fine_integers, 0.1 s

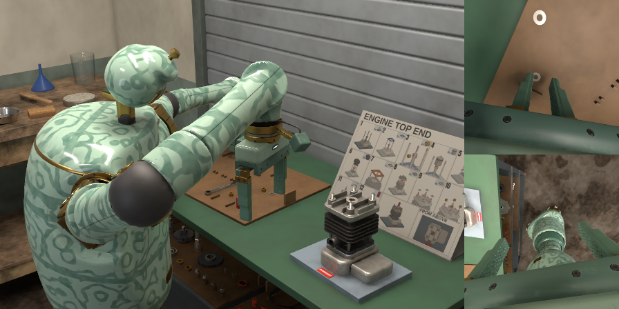R 400 -231 346, 0 0 -100, -44 -90 0, 110. L 228 767 51, 1 -2 -100, -42 -91 1, 26. Base. Camera 470 -1203 833, -12 92 -38, 99 12 -3
39962,-23062,34590,30597,-7094,5,11000,22843,76732,5129,30529,-6706,242,2625,0,0,0

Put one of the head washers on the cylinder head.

39947,-23098,34560,30594,-7094,-8,11000,22204,77996,3981,30764,-6242,192,2625,11,15,3
